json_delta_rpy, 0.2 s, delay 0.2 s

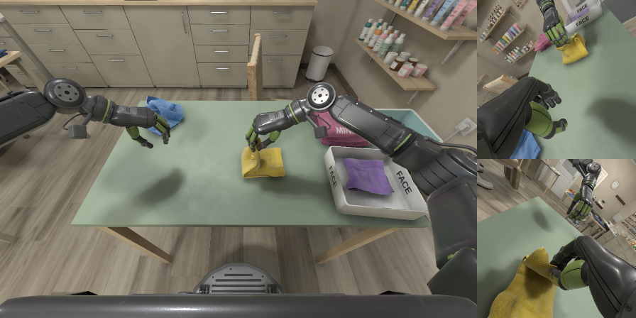R 479 -60 93, -1 24 -97, -3 97 24, 0, tips 16 43 122, 21 58 126, 4 56 125, -12 51 122, -27 53 109. L 481 249 116, 5 -13 -99, -35 92 -14, 31, tips 15 -24 124, 21 -70 125, 4 -70 125, -12 -71 122, -27 -72 109. Base. Head 0 52. Camera 98 1 523, 62 0 -79, 0 -100 0

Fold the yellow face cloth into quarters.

{"right": {"position": {"x": 0.6, "y": -17.2, "z": -12.1}, "rotation": {"roll": 2.5, "pitch": 0.0, "yaw": 0.5}}}
